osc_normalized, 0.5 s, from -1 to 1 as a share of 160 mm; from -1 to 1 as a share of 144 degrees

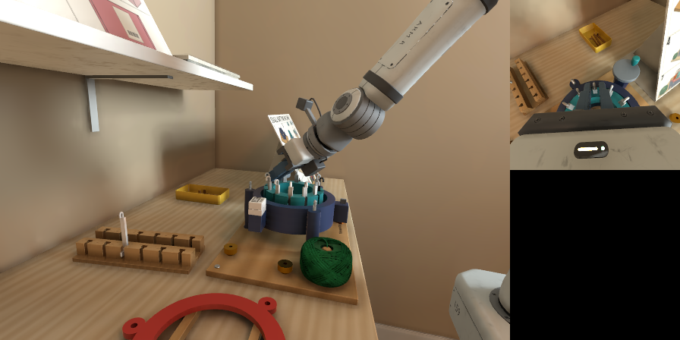R 534 -94 916, 71 -30 -63, -40 -92 -1, 15. Base. Camera 362 482 1060, 36 -91 -22, -93 -37 3

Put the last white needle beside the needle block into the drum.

[0.043, 0.057, 0.347, -0.001, -0.006, -0.002, 0.73, 0.000, 0.000, 0.000]
